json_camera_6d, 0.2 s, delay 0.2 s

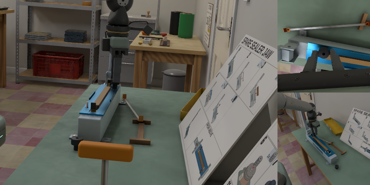R -69 -46 1277, -7 97 23, 21 24 -95, 31. Base. Camera 360, 7 -97 -23
{"arm": {"position": [-0.069, -0.046, 1.277], "rotation": [0.976, 0.017, 0.218, 0.207, 0.240, -0.948], "gripper": 0.031}, "base": [0.000, 0.000, 0.000]}

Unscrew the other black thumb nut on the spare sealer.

{"arm": {"position": [-0.069, -0.046, 1.277], "rotation": [0.810, 0.190, -0.554, -0.581, 0.146, -0.800], "gripper": 0.000}, "base": [0.000, 0.000, 0.000]}
